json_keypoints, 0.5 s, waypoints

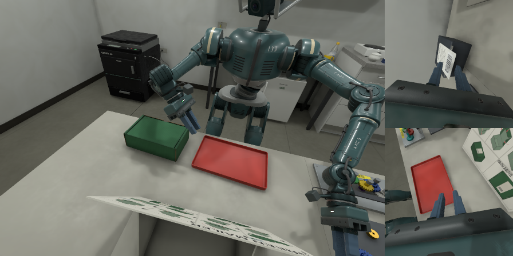R 526 -156 994, 14 63 -76, 98 -21 0, 20. L 759 302 892, 90 5 -44, -44 -2 -90, 30. Base. Camera 995 -46 1387, -75 -19 -63, -29 96 6
{"right": {"points": [510.1, -232.1, 1085.0, 506.6, -152.0, 993.5, 546.0, -160.3, 993.6]}, "left": {"points": [651.9, 295.3, 944.7, 748.3, 301.5, 869.2, 770.4, 302.3, 914.0]}, "base": [0.0, 0.0, 0.000]}

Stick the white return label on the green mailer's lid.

{"right": {"points": [510.0, -232.2, 1085.0, 506.5, -152.0, 993.6, 545.9, -160.3, 993.6]}, "left": {"points": [670.8, 295.5, 943.3, 767.2, 301.8, 867.8, 789.3, 302.6, 912.6]}, "base": [0.0, -0.1, 0.000]}
